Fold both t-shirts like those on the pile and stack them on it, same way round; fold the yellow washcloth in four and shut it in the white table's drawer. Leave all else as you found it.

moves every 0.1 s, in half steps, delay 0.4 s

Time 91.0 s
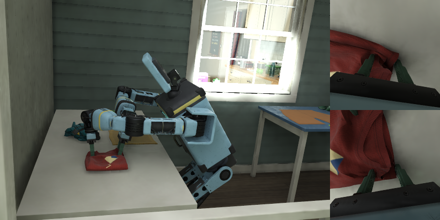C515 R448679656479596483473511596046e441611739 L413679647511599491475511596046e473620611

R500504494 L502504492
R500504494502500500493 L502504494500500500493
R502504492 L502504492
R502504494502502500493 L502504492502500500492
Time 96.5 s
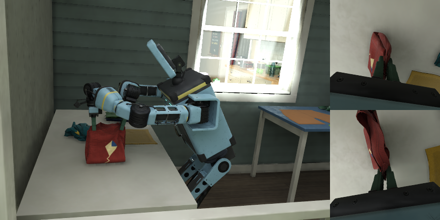C515 R451639650476596487474507596009e446600731 L416639641506600494475507596009e478605607

R500502500500500498500 L500504500
L500506500500500498500
hold
L500494500
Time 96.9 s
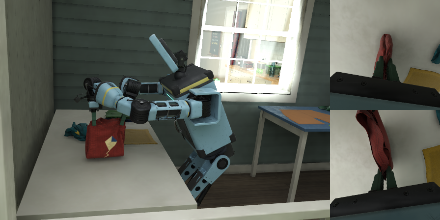C515 R451633650476596487474507596009e448599730 L416633641506600494475507596009e479600609

hold
hold
hold
hold
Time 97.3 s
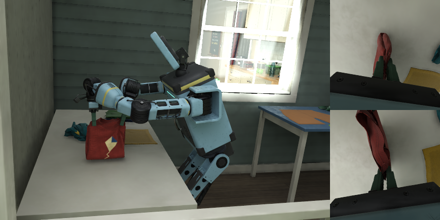C515 R451633650477596487474507596009e449602730 L416633641507600494475507597009e479601611

hold
hold
hold
hold
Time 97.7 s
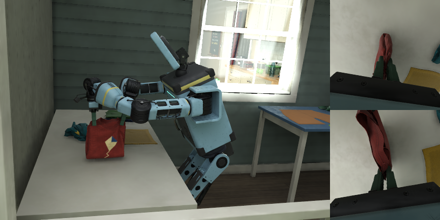C515 R451633650477596487474507596009e449601730 L416633641507600494475507597009e479601610

hold
hold
hold
hold
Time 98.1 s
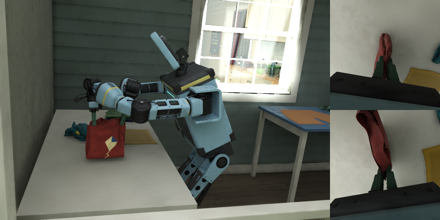C515 R451633650477596487474507596009e449601730 L416633641507600494475507597009e479601610

hold
hold
hold
hold
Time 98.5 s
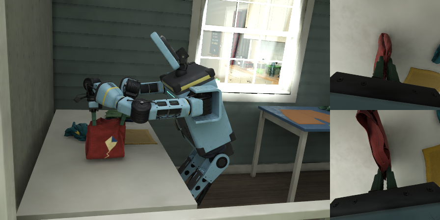C515 R451633650477596487474507596009e449601730 L416633641507600494475507597009e479601610

hold
hold
hold
hold
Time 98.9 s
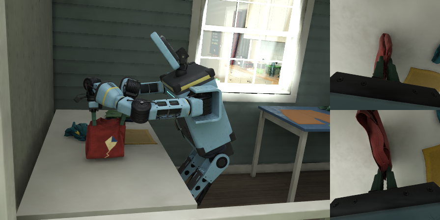C515 R451633650477596487474507596009e449601730 L416633641507600494475507597009e479601610

hold
hold
hold
hold
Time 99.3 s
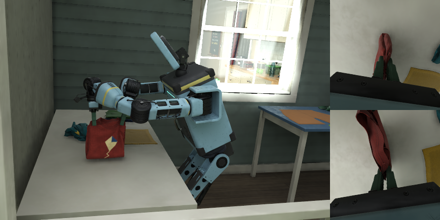C515 R451633650477596487474507596009e449601730 L416633641507600494475507597009e479601610

hold
R507482518504490502500e491474515 L508484506504490504500
R512466535508480502500e484446529 L519466511508480508500e510486471
R515458543508478502500e486436537 L523458515508476508500e514472465
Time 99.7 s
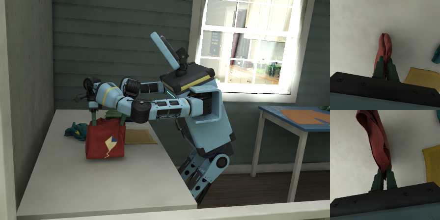C515 R451633650477596487474507596009e449601730 L416633641507600494475507597009e479601610

R515460543508478502500e490438537 L523460517506476506500e512470471
R511468545510476501500e492444537 L523468517508474506500e510476473
R509470546510474501500e494448538 L523470515508472506500e512478473
R509472546508474502500e494452542 L525472517508472506500e513474475
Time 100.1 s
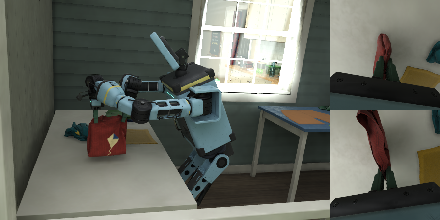C515 R452628654477597488465503594009e447596733 L419628642504600498466503594009e480600607

R507478550508472502500e495468544 L525480521506470504500e517478475
R503484552510470501500 L525484521506468504500e515478477
R501488552510468501500 L525488521506468504500e515478477
R501490550508468502500 L527488520508468504500e517476477
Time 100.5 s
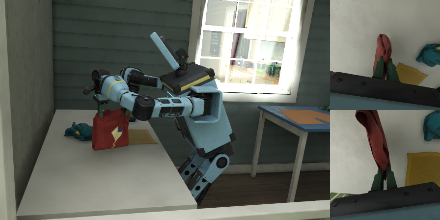C515 R455621664477597490449497586009e445584741 L424621646500600504449496586009e483594601

R499490550508468504500 L527488522508466506500e517474479
R499490550508468504500e499482550 L529490524506466506500e513484483
R499492550508468504500e503472552 L529494524506468504500e509494487
R499492546508470504500e505480550 L529492524506468504500
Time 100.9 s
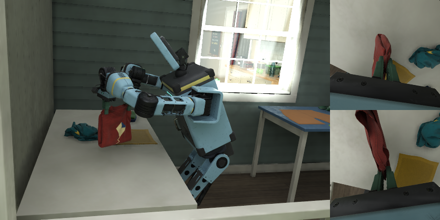C515 R455618675478597491431491572009e444579751 L430618650495600508431491572009e486589596

R497492544506470504500e503492546 L529490524504468506500
R498496542506470504500 L531496524504468506500
R498496538506470504500 L531496524504468506500
R498500536506470504500 L533500524504468504500
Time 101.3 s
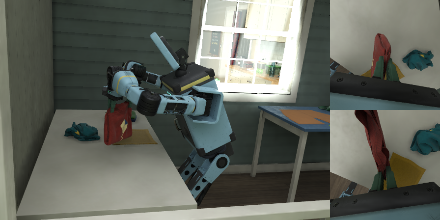C515 R455616686477597491417485553009e444576762 L436616655489599512416485553009e489586592

R498498534504470506500 L533498524502470504500
R498500534504470506500 L533498524502470504500
R498500532504472506500 L533498524502470506500
R500500530504472504500 L534500526502470506500
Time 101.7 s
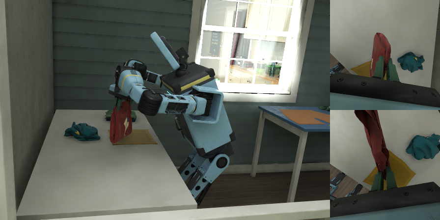C515 R455615694477597491408481533008e444576771 L443615661483598512407480531009e490585590

R500500528504472504500 L534500526502470504500
R498500528502472506500 L534500528502470504500
R498500528502470506500 L534500530502470506500
R500500528502470506500 L534500530500470506500e488474527
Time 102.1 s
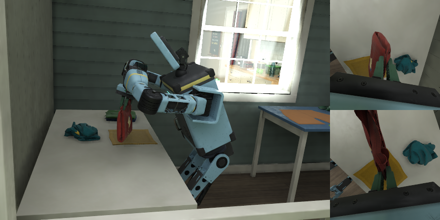C515 R454615701475596488404476512008e445577779 L451615666477597509404476510009e490584591

R499500526502470506500 L534498530500470506500
R499500524502472506500e512504541 L534498532500470506500
R497500522502474506500 L532500530500472504500e486470537
R499500514500484504500 L519500519500482502500e495472520
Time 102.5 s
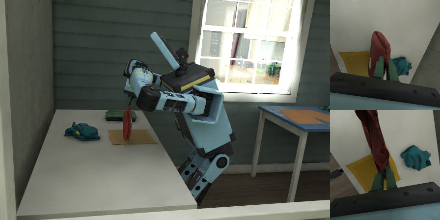C515 R454615708474595484404473490008e447580788 L458615672471596504405472489009e488581595

R500500504500494500500 L506500508
hold
hold
hold
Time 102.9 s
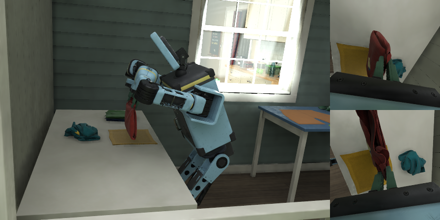C515 R454615713474595480409469472008e450581796 L465615678468595498410468470009e485575602

hold
hold
hold
L500500498502498500500
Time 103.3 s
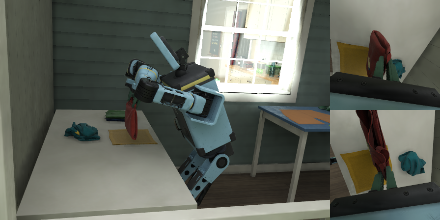C515 R454615712475595480409470471008e450581797 L465615679468595498410469469008e485573603

hold
hold
hold
hold
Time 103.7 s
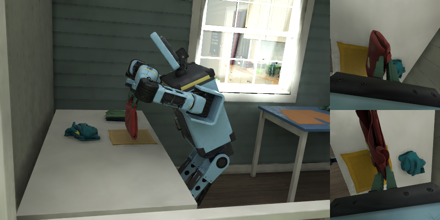C515 R454615713474595480409469471008e450581797 L465615679468595498410469469008e485573603

hold
hold
hold
hold
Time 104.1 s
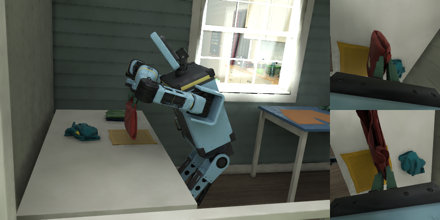C515 R454615713474595480409469471008e450581797 L465615679468595498410469468008e485573603

hold
B500498500
B500496499
B500493498
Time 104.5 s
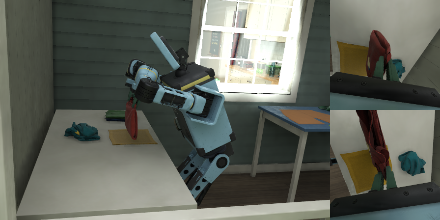C515 R454615713474595480409469471008e450581797 L465615679468595498410469468008e485573603

B500490497
B499486496
B499484496
B499482496
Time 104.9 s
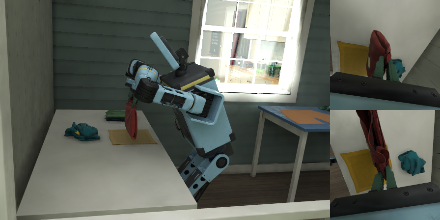C515 R454615714474595480409469471008e450581797 L465615680468595498410469468008e485573603

B499479495
L500500500 B499476494
B499474493
B499473493
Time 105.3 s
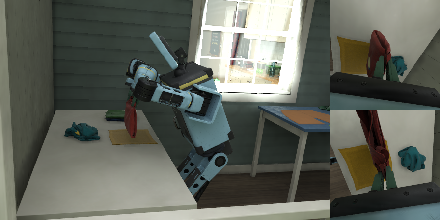C515 R453615721474595481409469472008e450581804 L463615687468595499410469469009e483573609

B499471492
B499469492
B499467491
B499465491
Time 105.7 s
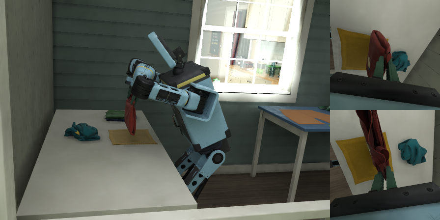C515 R451615733474595481408469474008e450581815 L461615699468595499409469471009e479573621

B498463491
B498462491
B498462490
B499461490
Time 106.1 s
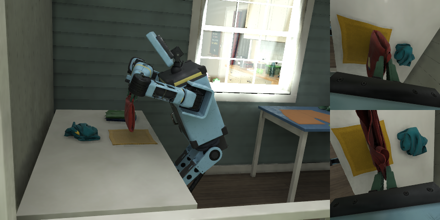C515 R449615749473595482408469476008e449581831 L458615715468595500409469473009e474573635

B499461490
B498460490
B498460489
B498460489
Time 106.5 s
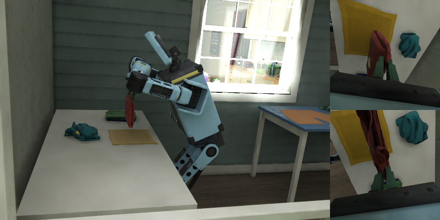C515 R447615768473595482407469479008e450581850 L455615734468595501408469476009e469573654

B498461490
B498461490
B499461490
B499462490
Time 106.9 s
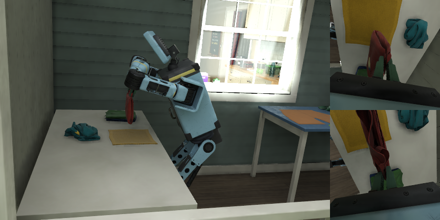C515 R445615789472595483406469482008e451581870 L453615754468595502407469479009e464573674

B499463491
B498465491
B498466491
B498467492
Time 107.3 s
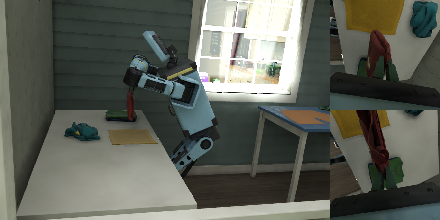C515 R445615809472595484406469485008e453581890 L451615773468595503407469482009e460573693

B499469492
B499472493
B499474493
B499476494
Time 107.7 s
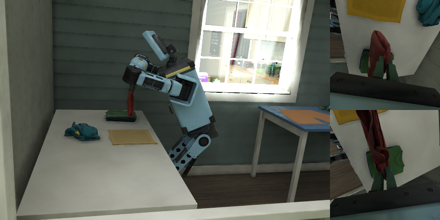C515 R444615827471595485406469487008e455581908 L450615791468595504406469484008e456573711

B499478494
B499480495
B500483496
B500485496
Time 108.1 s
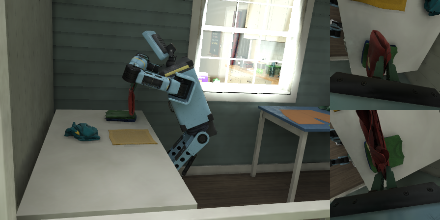C515 R445615841471595486405470489008e457581922 L449615805468595504406469486008e454573725

B500488497
B500491498
B500494498
hold
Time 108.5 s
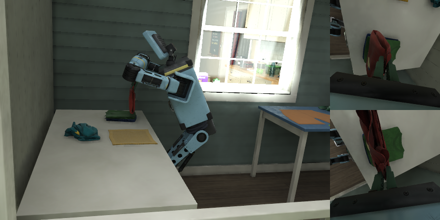C515 R445615851471595486405469491008e458581932 L449615815468595505406469487008e452573735

hold
hold
hold
hold
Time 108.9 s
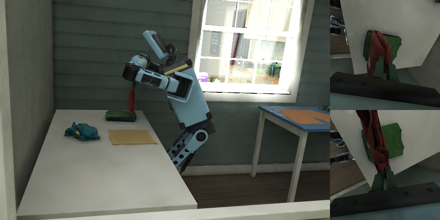C515 R445615855471595486405469491008e459581937 L449615819468595505406469488008e451573740

hold
hold
hold
hold
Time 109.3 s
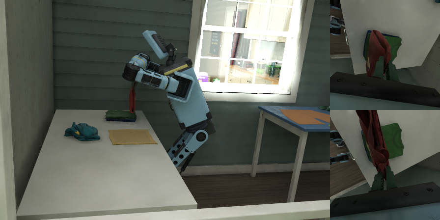C515 R445615854471595486405469491008e459581937 L449615819468595505406469488008e451573740

hold
hold
R504506506500500498500 L504506506500500498500
R507514510502500498500 L509514510500500496500
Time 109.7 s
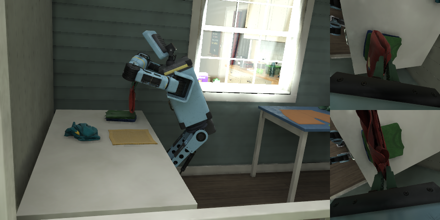C515 R445615855471595486405469491008e459581937 L449615819468595505406469488008e451573741

R507518512502500496500 L511518513500500496500
R509518512502498496500 L511516513502498496500
R509516512500498496500 L509516512502498494500
R509516512500498494500 L509516512
R505516512502498494500 L507518510502498496500
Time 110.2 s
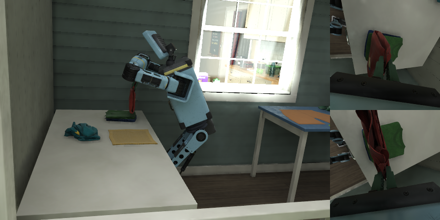C515 R446617856472595486405470491008e460582938 L449617820470595505405470488008e451574742

R501516510502498494500 L504518508502498494500
R496516504 L498516504500500494500
R490516501502498494500 L492516502500500494500
R486516501502498494500 L486516499502500494500
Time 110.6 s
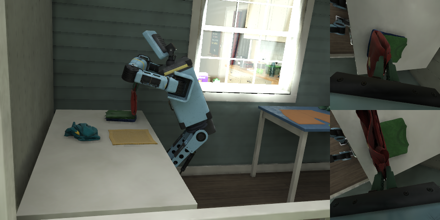C515 R447620858475596486404474490008e461585941 L451620823473596505404474487008e450576744

R482516499502500494500 L482516497502500494500
R480516497500500492500 L478516497502500492500
R478516495502500492500 L478516497501500490500
R472520496501500490500 L474520496501500490500
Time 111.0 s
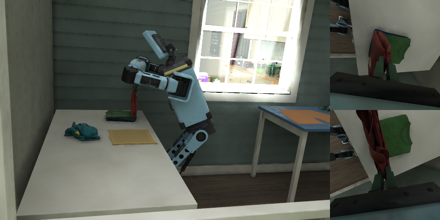C515 R447624859479597487403478489008e462587942 L451624824477597506403477487008e449579745

R468522496501500488500 L468522494501500488500
R466524496501498486500 L464524494501500486500
R464524496503498484500 L464524494503500484500
R462526496503500484500 L464526494503500484500
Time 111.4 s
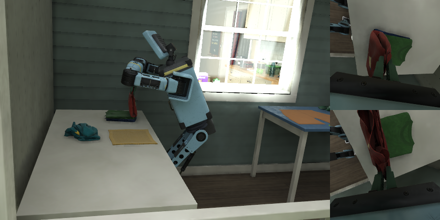C515 R442627859484598488402483488008e461589941 L447627824482598507402483487008e449583743

R460528494503500484500 L462528494503500484500
R462532494501500484500e485510477 L462532494501500484500
R462534494501498484500 L462534494501502484500
R462536496503498484500 L462536494503502482500
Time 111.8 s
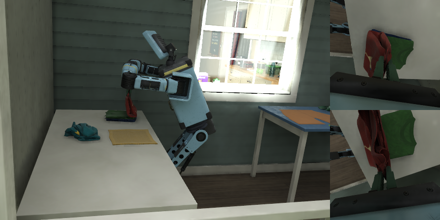C515 R435632858495599489401493487008e458593937 L439632822492599508401493487008e449588741

R462538494503500482500 L464540494503500482500
R464540494503500482500 L464540494503500482500
R466540496503498482500 L466538494503500482500e497518518
R468538496503498482500 L470536496503500482500
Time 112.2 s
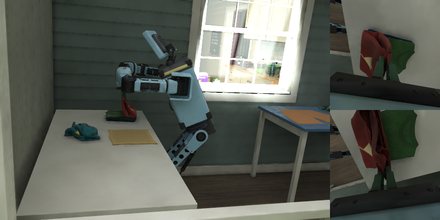C515 R426639857507599490401506487008e454596932 L431639821504599509401505488008e448594742

R470534496503500482500 L472536496503500482500
R474534497503500482500 L474534496503502480500
R476534497503498482500 L474532496503502482500
R476532497501498482500 L476532497501500482500
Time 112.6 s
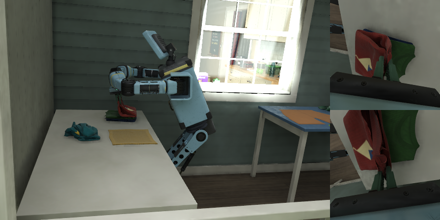C515 R418648856521598492403520486008e450600924 L423648820518598511403519488008e448600745

R478532497503500482500 L478532497501500482500
R480530497503500484500 L480528497501500484500
R482528497503498486500 L482528497501500486500
R484526497501498486500 L484526497503500486500
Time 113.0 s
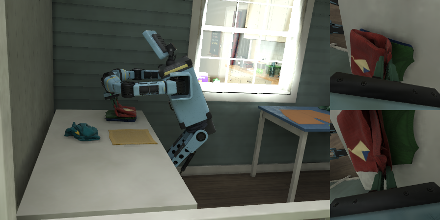C515 R412655855534594494407533486008e447604915 L417655819532594513406533490008e447605751

R486524497501500488500 L486524499503500486500
R490516499502500492500 L492514498
hold
hold
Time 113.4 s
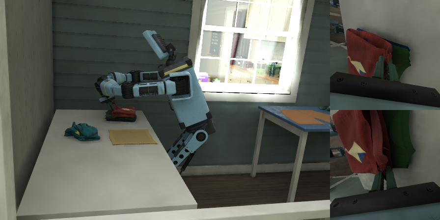C515 R408661854546589496412545486008e444607903 L412661819543589514411544490008e447608760

L500500500
hold
hold
hold
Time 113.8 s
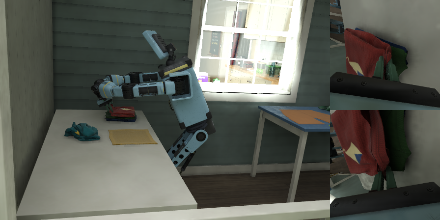C515 R406665854551586496415550486008e444609895 L410665819548586515414550491008e447610766

hold
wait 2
L500500500500502498500
hold
hold
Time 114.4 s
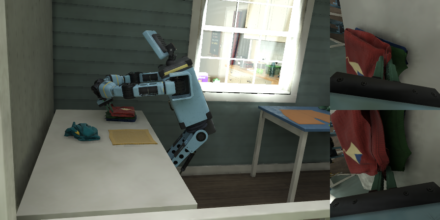C515 R406665854551586496415550486008e444609896 L410665819548586515414549491008e447610766

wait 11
R496502500 L496502498
R494502500 L494502498500500500509
R492504500500500502500 L492502498
R492504498500500502510 L492504498498500502510
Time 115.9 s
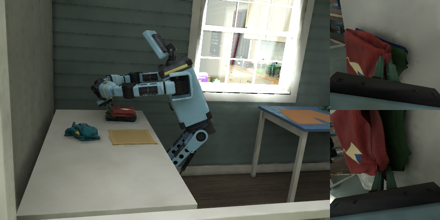C515 R406665854551586496415550486008e444609896 L410665819548586515414550491008e447610767

R492504498500500502507 L492504498498500502505
R494502498500500502505 L494502500500500502500
R494502498500500504500 L494502500500500502503
R492502498500500504515 L492502498500500504514
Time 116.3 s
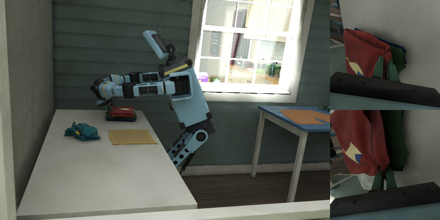C515 R405665854550586496414549486010e444609894 L409665818548586515414550491018e447609769

R490502499500500504500 L490502499500500504500
R488500499498500504500 L488500497498498506500
R486498499498500508500 L486498499498498508500
R482496497499500512500 L482496497499500512500
